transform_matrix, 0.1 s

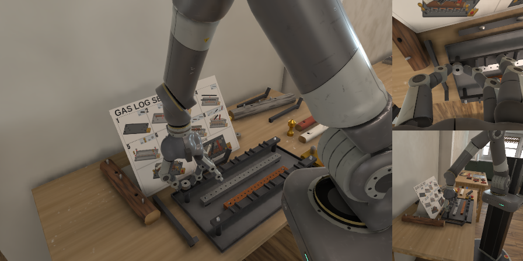R 383 -243 90, 0 1 -100, -95 -32 0, 22, tips 0 -24 176, 30 95 176, 0 21 178, -30 100 175. Base. Camera 347 351 644, -1 -84 -54, -100 5 -6
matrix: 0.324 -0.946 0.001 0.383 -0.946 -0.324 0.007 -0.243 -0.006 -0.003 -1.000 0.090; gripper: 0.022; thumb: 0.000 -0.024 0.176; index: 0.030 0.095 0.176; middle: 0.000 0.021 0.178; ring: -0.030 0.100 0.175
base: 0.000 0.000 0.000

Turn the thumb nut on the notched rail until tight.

matrix: -0.158 -0.987 -0.002 0.382 -0.987 0.158 -0.001 -0.244 0.001 0.002 -1.000 0.090; gripper: 0.008; thumb: 0.000 -0.022 0.175; middle: 0.000 0.018 0.177; ring: -0.030 0.099 0.175
